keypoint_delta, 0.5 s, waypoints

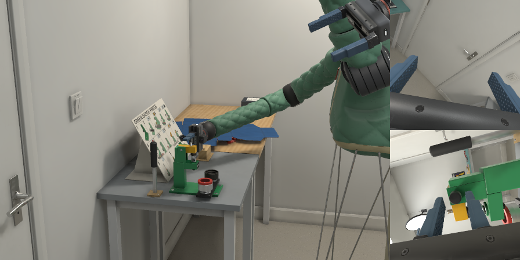R -42 669 2092, -40 0 -91, 0 100 0, 33. L 274 138 1143, -91 40 -4, -22 -41 89, 110. Base. Camera 842, 0 28 96, 100 1 0

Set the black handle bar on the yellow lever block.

R449453519531545477526577516 L500499502 B500500500
